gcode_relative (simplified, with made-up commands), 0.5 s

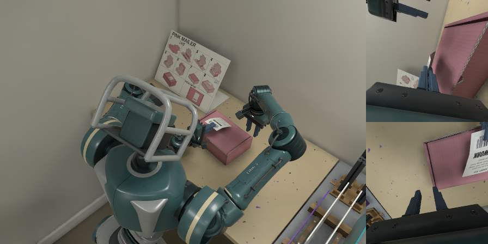R 545 -108 165, 2 -1 -100, 21 98 0, 30. L 485 53 139, 97 -18 -16, -16 3 -99, 0. Base. Camera -306 -407 1089, 55 43 -71, 63 -78 1

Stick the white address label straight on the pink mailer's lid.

T2 G91 G1 X4.1 Y-21.5 Z-0.4 A0.0 B0.0 C-0.4 S0.2
